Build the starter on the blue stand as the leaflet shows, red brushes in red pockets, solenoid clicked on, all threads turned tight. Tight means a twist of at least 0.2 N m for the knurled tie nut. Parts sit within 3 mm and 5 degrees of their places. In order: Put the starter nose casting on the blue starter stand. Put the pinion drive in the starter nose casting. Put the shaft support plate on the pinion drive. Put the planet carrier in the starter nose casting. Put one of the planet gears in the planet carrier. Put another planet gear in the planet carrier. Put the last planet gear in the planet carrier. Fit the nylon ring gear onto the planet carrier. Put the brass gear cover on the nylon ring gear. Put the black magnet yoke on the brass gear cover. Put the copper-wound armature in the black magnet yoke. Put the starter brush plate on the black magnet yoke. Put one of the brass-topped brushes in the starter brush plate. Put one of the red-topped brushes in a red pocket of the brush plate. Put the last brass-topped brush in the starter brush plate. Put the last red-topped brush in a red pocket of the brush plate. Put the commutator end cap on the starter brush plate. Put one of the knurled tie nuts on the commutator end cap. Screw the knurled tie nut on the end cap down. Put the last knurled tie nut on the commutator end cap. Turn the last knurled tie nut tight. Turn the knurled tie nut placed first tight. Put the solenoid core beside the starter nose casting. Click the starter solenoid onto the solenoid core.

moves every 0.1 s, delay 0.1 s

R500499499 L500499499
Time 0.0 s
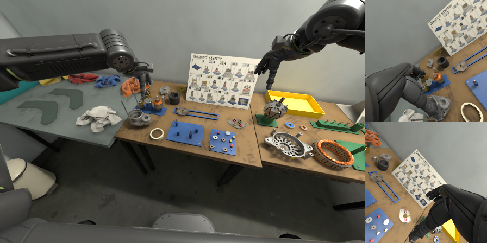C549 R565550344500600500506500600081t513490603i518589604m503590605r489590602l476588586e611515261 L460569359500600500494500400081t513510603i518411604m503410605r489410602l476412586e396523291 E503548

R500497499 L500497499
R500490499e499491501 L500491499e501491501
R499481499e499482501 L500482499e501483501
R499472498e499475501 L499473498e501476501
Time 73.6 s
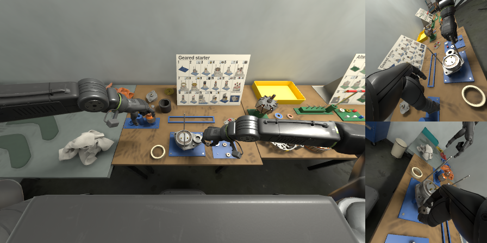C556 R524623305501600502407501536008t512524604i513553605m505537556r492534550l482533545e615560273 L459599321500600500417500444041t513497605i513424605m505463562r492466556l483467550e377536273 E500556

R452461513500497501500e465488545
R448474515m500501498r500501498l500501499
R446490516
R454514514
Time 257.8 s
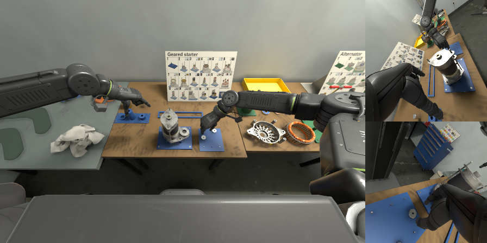C556 R528634325500600500411500455022t513516604i513563605m506537562r491534555l482533550e598558294 L449594330500600500415500448059t513509604i513412604m505463562r491466554l482467549e375541269 E500556

R497521497500488500500 L489512501
R499518498 L497508500
R500513499
R500507498 L501501498
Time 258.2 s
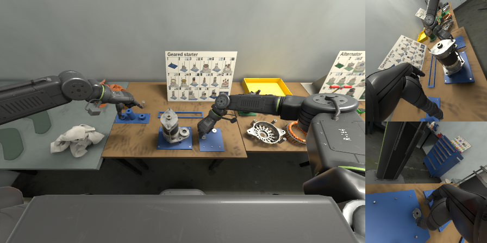C556 R526642324500600499420499441022t513516604i513563605m506537562r491534555l482533550e592563297 L443599331500600500417500444059t513509604i513413604m505463562r492466555l482467550e373543265 E500556

R500503498
hold
hold
R501500500
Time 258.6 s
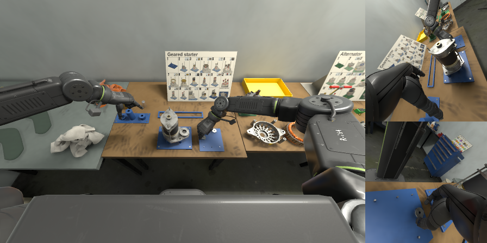C556 R526644324500600500420500441022t513516604i513563605m506537562r491534555l482533550e591564297 L443599330500600500417499444059t513509604i513413604m505463562r492466555l482467550e373543265 E500556

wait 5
L501500499
hold
hold
L501499499
hold
hold
R499504498
R499509497500499499500
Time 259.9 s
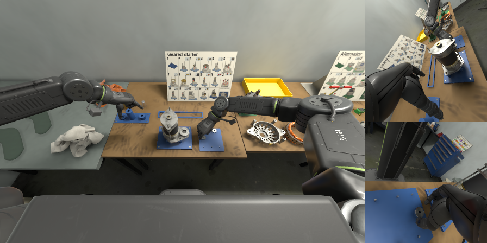C556 R526644324500600500420500441022t513516604i513563605m506537562r491534555l482533550e591564297 L443600330500600500417499444059t513509604i513413604m505463562r492466555l482467550e373543266 E500556

R499513497
R500512498
R500508499
hold
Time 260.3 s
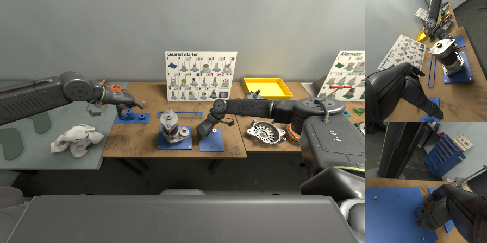C556 R526648324501600499420500440022t513516604i513563605m506537562r491534555l482533550e590566297 L443600331500600500417499444059t513509604i513413604m505463562r492466555l482467550e373543266 E500556

hold
hold
R501500499501500501500t500502500i500498500
R501500499501501501500t500508500i500492500
Rt500509501i500491501
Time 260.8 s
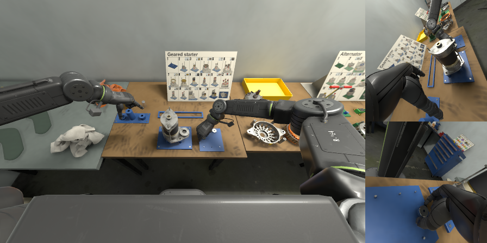C556 R526649324500600500420500440020t513517604i513562605m506537562r491534555l482533550e589567297 L443600330500600500417499444059t513509604i513413604m505463562r492466555l482467550e373543266 E500556

R501500499t500504500i500496500l501500499
Rt500508498i501493498m500500498r500500498l501500498
Rt501511497i502490496m500500497
Ri501490497r500500497l501500498
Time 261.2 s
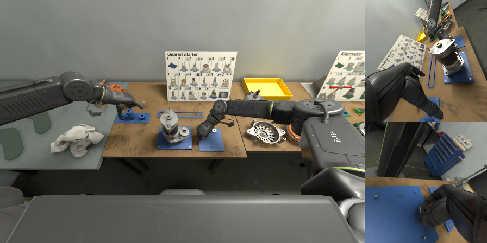C556 R526649324500600500420500441012t513522604i513557605m506537561r492533554l482533549e590567297 L443600331500600500417499444059t513509604i513413604m505463562r492466555l482467550e373543266 E500556

R500497499t501511497i501489497m500500497l501500498
R500488499m500500497r500500498
R501477499r500500498l500500498
R501461499m500500497r500500498l500500498e509478500
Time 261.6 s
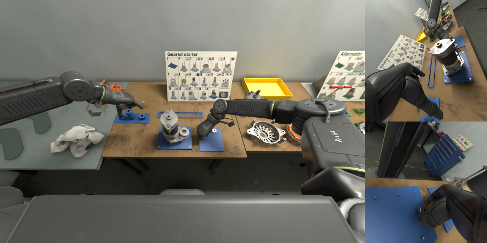C556 R526647324500600500420500441011t513523604i513556605m506537557r492533552l483533547e590566297 L443600330500600500417499444059t513509604i513413604m505463562r492466555l482467550e373543266 E500556

R500448499e511472499
R498440500t501510498m500500498r500500498l500500498e511467499
R494437501m500500498r500501498l500501498e506469500 Le502497502
R486438504e499471504
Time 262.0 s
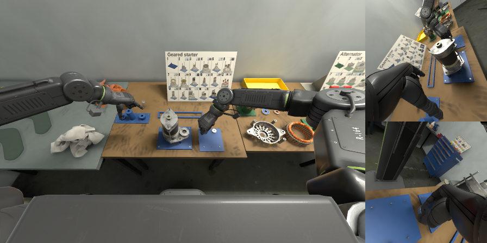C556 R526629324500600501419500441011t513523604i513556605m506537555r492533550l482533545e594557296 L443600331500600500417499444059t513509604i513413604m505463562r492466555l482467550e373543266 E500556

R476441507e489473510
R465449510499501500500t501511497m500501499r500501499l500501499e476478517
R456455512e469480519
R450461514
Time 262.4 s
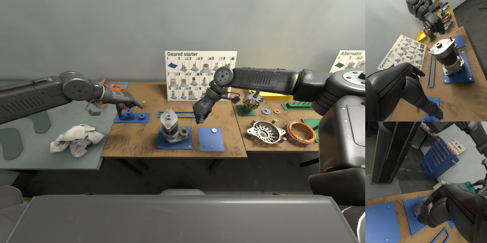C556 R516609327500600501419500441012t513523604i513556605m506537553r492534548l482534543e592547299 L443599331499600500417499444059t513509604i513413604m505463562r492466555l482467550e373542266 E500556

R447465515500502501500
R447468515r500501499l500501500
R447469515501502501500e451488517 L501499499
R449476515501502500500e450490514
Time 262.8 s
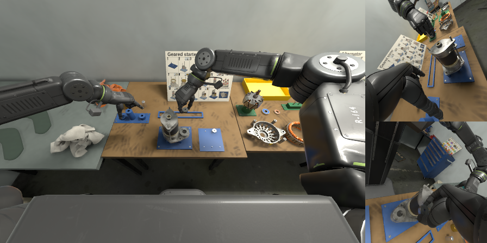C556 R498596333500600500418500442012t513523604i513556605m506538553r492535547l482535543e578542306 L443599330499600500417499444059t513509604i513413604m505463562r492466555l482467550e373542266 E500556

R455486513e453496511
R470500508e467503507
R486511503e484507503
R498513500
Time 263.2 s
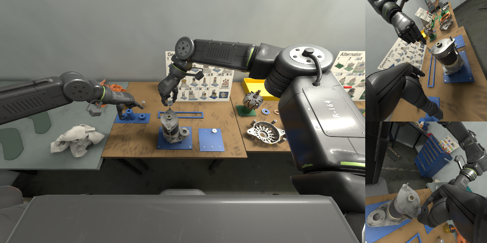C556 R484593337501600500417500444012t513523604i513556605m506538553r492536547l482535543e562540311 L443600330500600500417500444059t513509604i513413604m505463562r492466555l482467550e374542266 E500556

R502509499
hold
R501501499
hold
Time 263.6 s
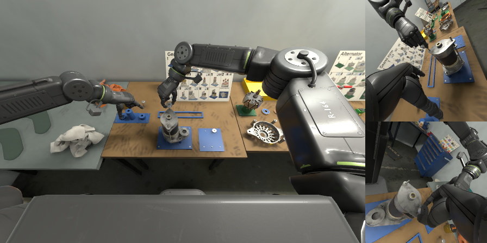C556 R483596337500600500417500444012t513523604i513556605m506538553r492536547l482535543e561541311 L443599330499600500417499444059t513509604i513413604m505463562r492466555l482467550e373542266 E500556

hold
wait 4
R502499499
hold
hold
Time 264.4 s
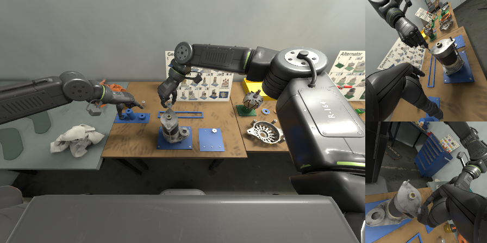C556 R483596338500600500417500444012t513523604i513556605m506538553r492536547l482535543e561542311 L443599330500600500417500444059t513509604i513413604m505463562r492466555l482467550e373542266 E500556

hold
hold
R501500498502500501500
R501500497504500502500
hold
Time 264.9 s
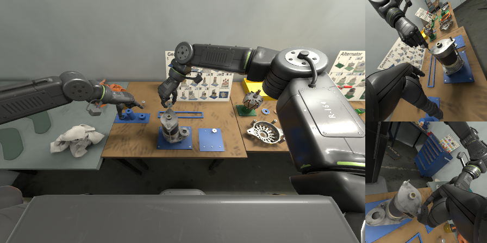C556 R483596338500600501417500444012t513523604i513556605m506538553r492536547l482535543e561542311 L443599330500600500417500444059t513509604i513413604m505463562r492466555l482467550e373542266 E500556

hold
R500501499
R500504499
R501506499
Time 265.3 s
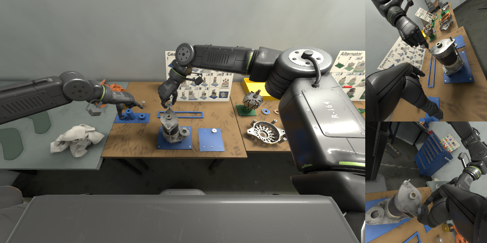C556 R483596337498600504417501444012t513523604i513556605m506538553r492536547l482535543e563541311 L443599331500600500417500444059t513509604i513413604m505463562r492466555l482467550e373542266 E500556

R501507499
R501506499
R501506498
R501506498
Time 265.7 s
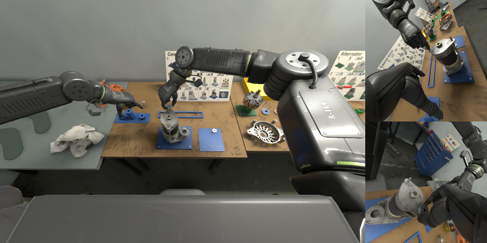C556 R483598337498600504417501444012t513523604i513556605m506538553r492536547l482535543e563543311 L443599330500600500417499444059t513509604i513413604m505463562r492466555l482467550e373542266 E500556

R501506498
R501506499
R501504499
hold
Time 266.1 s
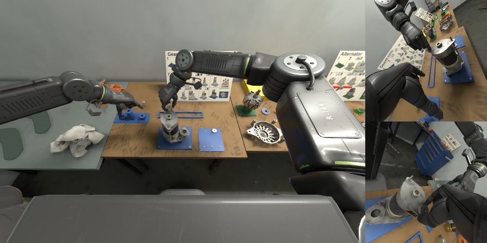C556 R483601337498600504417501444012t513523604i513556605m506538553r492536547l482535543e562544311 L443599330500600500417500444059t513509604i513413604m505463562r492466555l482467550e373542266 E500556

hold
R501500499498500499500t501512497
R501499500496504499500
R501500500496523499500t502513496i502489497e510491498
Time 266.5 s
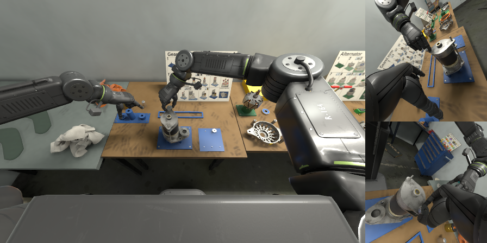C556 R483601337499600503417501444012t512523604i513556605m506538553r492536547l482535543e562545311 L443599331500600500417500444059t513509604i513413604m505463562r492466555l482467550e373542266 E500556

R501500499498544499500
R502500499500558500500e524459491
R501500498500560501500
R501499498500546502500
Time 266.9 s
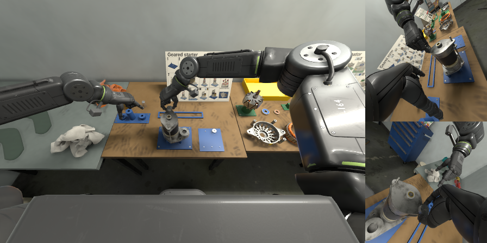C556 R483602338502600500400502493011t513524604i514557605m506538553r492536547l482535543e567538309 L443600331500600500417499444059t513509604i513413604m505463562r492466555l482467550e373542266 E500556

R501499498500529502500
R501499499500517501500
R501500499500513500500
R501500499500512500500
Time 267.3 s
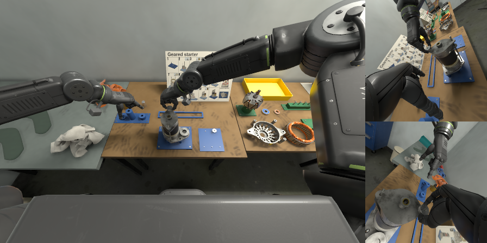C556 R483601337500600500404500529011t512524604i514557605m506538553r492536547l482535543e566522306 L443600331500600500417499444059t513509604i513413604m505463562r492466555l482467550e373542266 E500556

R501500498500512500500
R501499499500512500500
R501500498500511500500
R501500498500511499500
